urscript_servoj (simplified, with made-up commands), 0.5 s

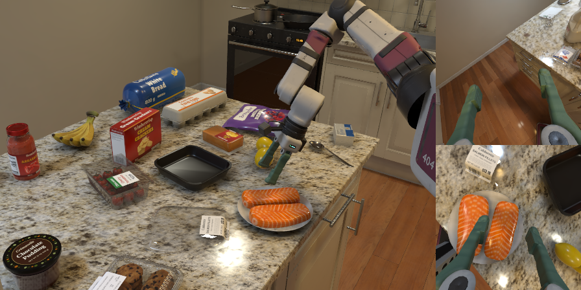R joints -44 111 122 -129 26 60, 279 -418 111, 40 -5 -91, -6 -100 3, 68. L joints 52 127 144 -80 80 75, 305 300 456, 77 29 -57, 32 -95 -5, 100. Torso joints 890. Camera 606 526 709, -17 -87 -47, -98 19 2
right: servoj([-0.7758, 1.9359, 2.1253, -2.2521, 0.4498, 1.0521])
right: rq_move(83)
left: servoj([0.9121, 2.2204, 2.5078, -1.4015, 1.3961, 1.3130])
left: rq_move(0)
set_torso([0.890])

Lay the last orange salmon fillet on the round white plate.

right: servoj([-0.8739, 2.1972, 2.1595, -2.5755, 0.3077, 1.5930])
left: servoj([0.9029, 2.2447, 2.5063, -1.3929, 1.3708, 1.3095])
